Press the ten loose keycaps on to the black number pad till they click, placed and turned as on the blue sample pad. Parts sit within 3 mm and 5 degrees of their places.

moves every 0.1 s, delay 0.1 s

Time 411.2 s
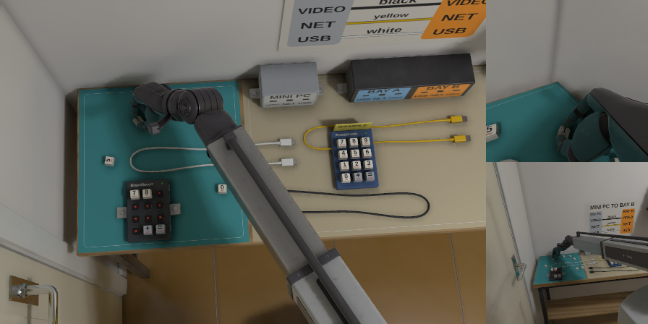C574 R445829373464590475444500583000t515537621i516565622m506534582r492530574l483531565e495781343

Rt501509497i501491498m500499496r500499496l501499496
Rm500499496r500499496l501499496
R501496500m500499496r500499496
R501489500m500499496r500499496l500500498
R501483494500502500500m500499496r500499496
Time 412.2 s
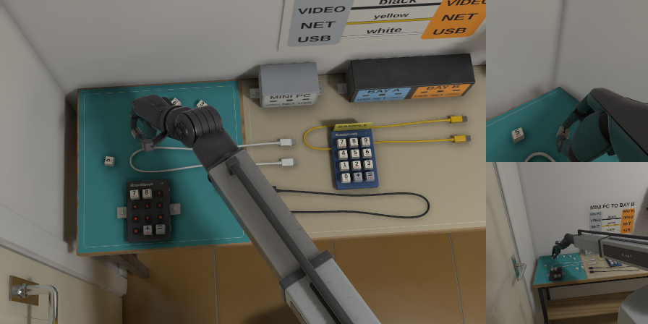C574 R446818357460590482458500591000t515536621i515564622m507532572r492528565l483531557e496770319

R506490447499515500500
R506494447499515499500
R505498449500515499500
R504500452500514500500
R504501459500512500500
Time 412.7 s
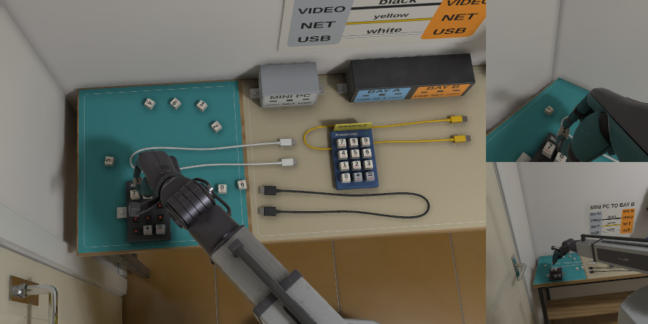C574 R449814328456590494485499599000t515536621i515564622m507533570r492529564l483531557e496767284

R504503469500509499500
R502503482499505499500
R501502493499502500500
hold
hold
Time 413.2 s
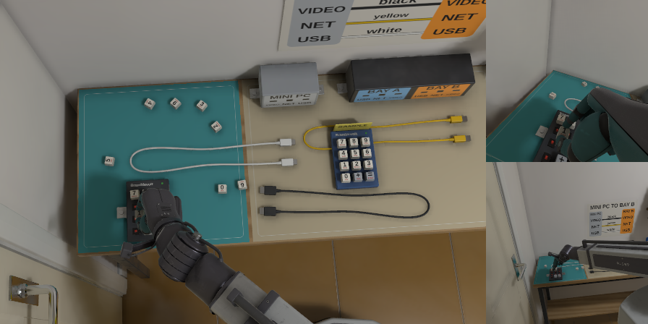C574 R450815316456590499497500600000t515536621i515564622m507533570r492529564l483531557e495767274

hold
hold
R496505501500500499500
R492509501501500498500
R492511500501501498500
R494511500501501498500
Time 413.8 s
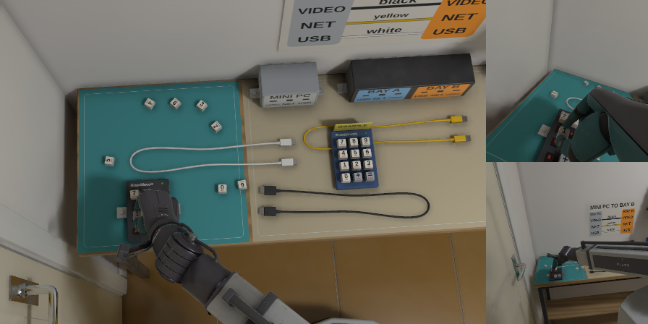C574 R447818316458591500497499600000t515536621i515564622m507533570r492529564l483531557e492770274

R496510501
R498508501
R500507501
R501507501
R501506501
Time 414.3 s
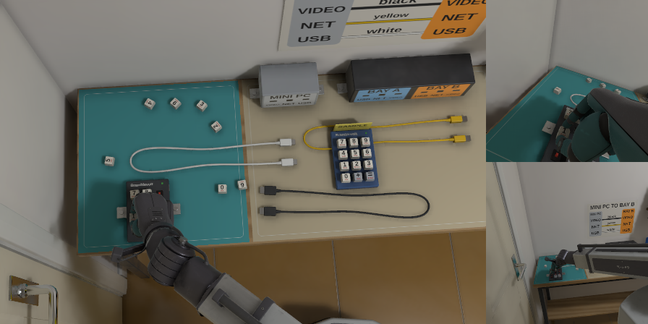C574 R446823316459591501498498600000t515536621i515564622m507533570r492529564l483531557e490774274

Rt501507498i501493499
R500501501t500502500i500498500
Rt500499500i500500499r500500501
Ri500500499r500500501
Rt500499500i500501500r500500499
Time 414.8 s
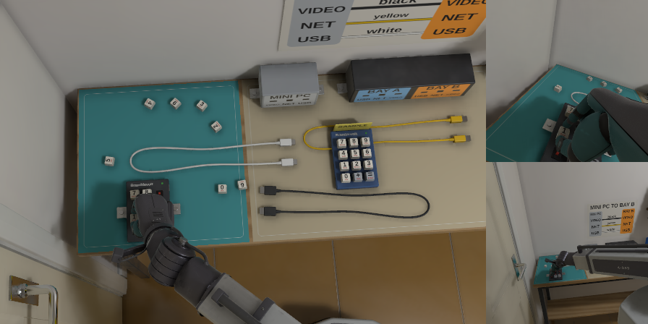C574 R446824316459591501498498600000t515535622i515565622m507533570r492529565l483531557e490774274

R501500501r500500499
Rt500498500i500502501
Rt500497500i500502500m500500502r500500501l500500501
Rt500493500i500503500m500500506r500500505l499501505
Rt500493500i500503500m500500509r499499506l500500505
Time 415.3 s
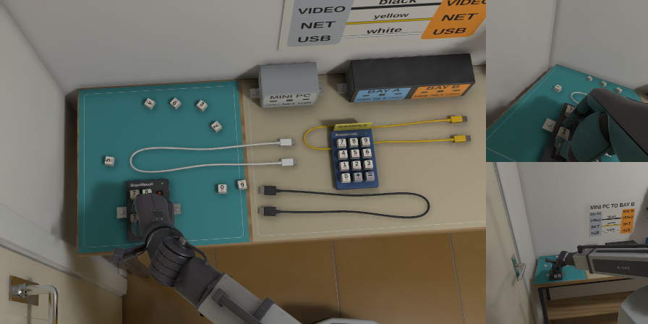C574 R446824316459591501498498600003t515532622i515568623m507533571r492529566l483531558e490774274

Rm500502507r499502508l500501509
Ri500501500m500501505r499502507l500501509
Rt500498500i500499500m500501503
Rt500498501m500501503r500501502l500501502
Rt500498501m500501503l500500502
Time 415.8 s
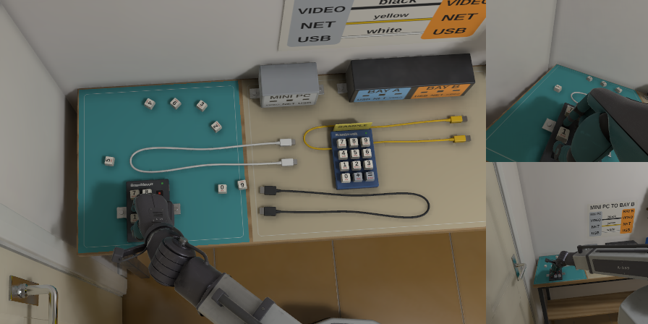C574 R446824316459591501498498600011t515526622i516570623m507534582r491531577l482532569e490774274

Rt500498501m500501503l500500501
R501499501m499501503
R501498501
R500497501499500500500m500501502
R501495501495500500500t500500499l500501501
R502494502490500499500r500500501
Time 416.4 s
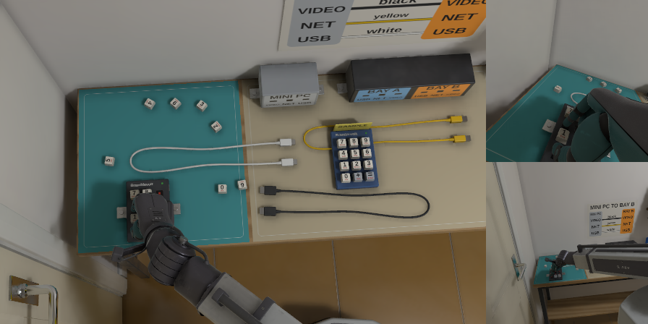C574 R446823316459591498498502600013t515525622i516569623m506536586r492531577l482532569e490772275

R503494503488500499500t500501500
R503495503488500500500m500500501
R502497502492500500500
hold
R501499501
